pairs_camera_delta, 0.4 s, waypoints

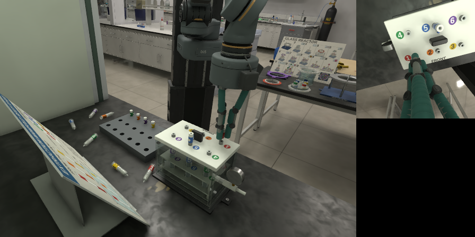R 116 37 565, -4 88 48, -98 -13 15, 11. Camera 485, 5 -88 -48

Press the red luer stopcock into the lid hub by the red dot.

position x=+0 y=+14 z=+7 rotation rx=+0.0 ry=+0.5 rz=+0.6 grip=-11
